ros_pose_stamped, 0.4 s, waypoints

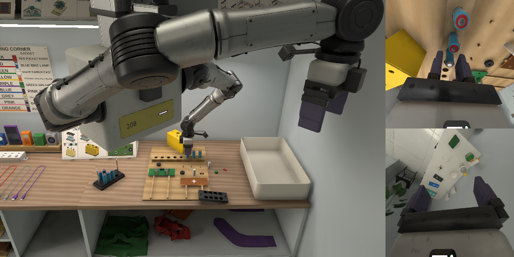R 579 31 723, 0 0 -100, 0 100 0, 94. L -221 495 72, 0 0 -100, 72 -70 0, 29. Base. Camera 735 -486 944, -60 64 -47, 72 69 2
right_pose: {position: {x: 0.5786, y: 0.0315, z: 0.7231}, orientation: {x: 0.000, y: 1.000, z: 0.001, w: 0.000}}
right_gripper: {position: 0.0940}
left_pose: {position: {x: -0.2212, y: 0.4947, z: 0.0718}, orientation: {x: -0.922, y: -0.388, z: 0.001, w: 0.001}}
left_gripper: {position: 0.0295}
base: {forward: 0.0000, left: 0.0000, turn_left: 0.000}

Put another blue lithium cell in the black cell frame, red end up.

right_pose: {position: {x: 0.5786, y: 0.0313, z: 0.7230}, orientation: {x: 0.000, y: 1.000, z: 0.000, w: 0.000}}
left_pose: {position: {x: -0.2213, y: 0.4946, z: 0.0720}, orientation: {x: -0.922, y: -0.388, z: 0.001, w: 0.001}}
left_gripper: {position: 0.0005}
base: {forward: -0.0001, left: -0.0002, turn_left: 0.000}
